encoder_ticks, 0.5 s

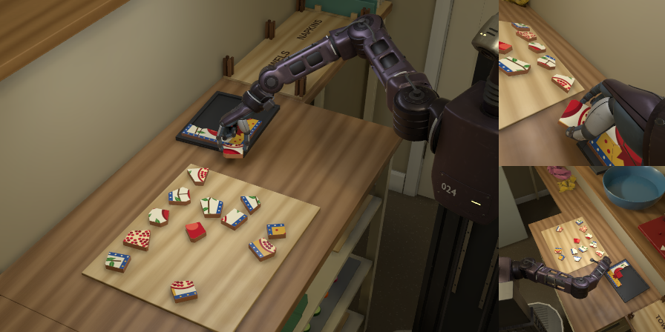R joints 79 130 -108 95 117 -25 -3, 176 -608 56, 21 21 -95, 70 -71 0, 31, tips 13 8 105, 13 68 105, 6 37 53, -8 35 47, -18 35 43. Torso joints 654. Base. Camera 1232 467 1138, -57 -55 -60, -70 72 1
2947,3525,816,3127,3376,1768,2018,31,13,8,105,13,68,105,6,37,53,-8,35,47,-18,35,43,654,0,0,2048

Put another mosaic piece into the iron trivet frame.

3097,3543,787,2813,3451,1626,1884,16,14,21,104,14,55,104,6,37,54,-8,35,47,-18,35,43,654,0,0,2048
